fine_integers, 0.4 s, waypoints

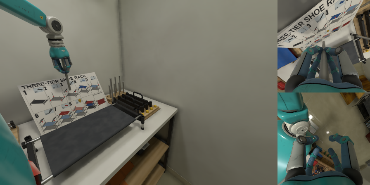R -81 -306 709, -1 -19 -98, -100 0 1, 40, tips 0 -27 123, 27 0 123, 0 27 123, -27 0 123. L 288 753 322, 6 13 -99, 95 30 9, 5, tips 0 11 122, 10 0 122, 0 -8 121, -9 0 122. Base. Head 43 23. Camera 144 63 438, 67 63 -39, 68 -73 0
-8066,-30587,70936,21165,-21132,1940,4019,0,-2698,12325,2663,0,12273,0,2661,12273,-2663,0,12273,28803,75335,32176,-18291,-25076,-2169,544,0,1062,12212,1019,0,12247,0,-822,12114,-866,0,12182,0,0,0,7487,4010

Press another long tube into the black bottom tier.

-8153,-30591,70930,21167,-21136,1944,4032,0,-2697,12330,2692,0,12282,0,2692,12282,-2694,0,12282,29357,74117,31882,-18292,-25078,-2172,0,100,-2138,9315,-2877,-100,8149,300,2478,9114,2634,-100,8982,0,0,0,7461,4014
